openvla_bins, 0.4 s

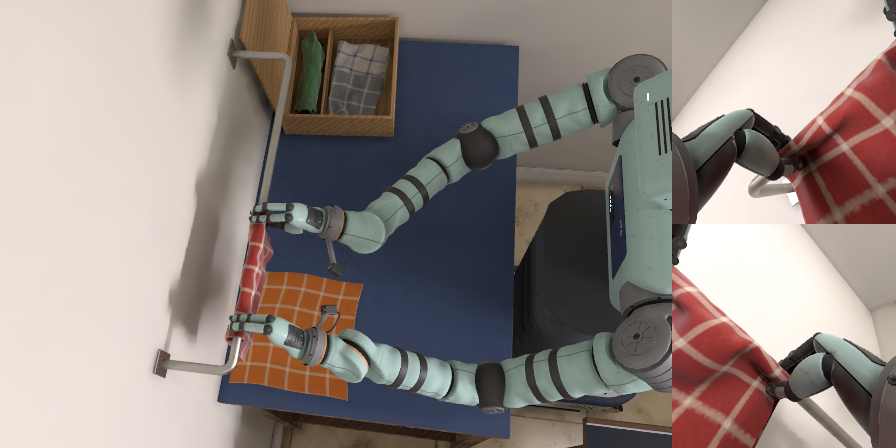R -138 -10 1105, -97 1 24, -23 -39 -89, 11, tips 13 24 105, 17 48 107, 4 47 107. L -163 166 1034, -96 -6 27, 23 38 89, 10, tips 13 -23 105, 19 -46 106, 4 -45 106. Base. Camera 1364, -9 -38 -92

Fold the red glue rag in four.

132 129 128 128 128 128 0 128 128 128 128 128 128 128 128 128 132 129 129 128 128 128 0 128 128 128 128 128 128 128 128 128 128 128 128
